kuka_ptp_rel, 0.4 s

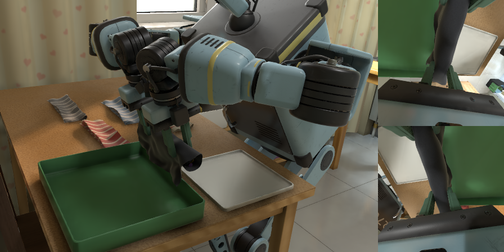R joints 130 10 -82 90 109 -98 -1, 445 23 132, -25 5 -97, 96 -11 -25, 30. L joints 138 33 -94 103 114 -98 -27, 457 143 130, -25 4 -97, -96 12 25, 30. Torso joints 279. Base. Camera 919 730 506, -58 -71 -40, -78 62 5

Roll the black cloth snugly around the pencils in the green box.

R: PTP_REL {A1 -1.04, A2 0.35, A3 0.59, A4 4.87, A5 0.94, A6 1.17, A7 4.45}
R: GRIP(29.3)
L: PTP_REL {A1 -0.54, A2 1.97, A3 0.61, A4 5.51, A5 1.24, A6 0.47, A7 3.24}
L: GRIP(28.5)
